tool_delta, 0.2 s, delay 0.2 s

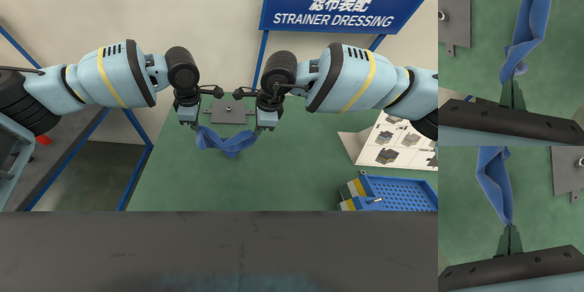R 134 376 334, 1 100 9, 10 -9 99, 2. L -83 376 355, 1 99 10, -9 10 -99, 2. Base. Head 0 54. Camera 568, 0 81 58, 100 0 0

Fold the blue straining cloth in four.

R500453535498500500501 L499547535501500500501 E500500
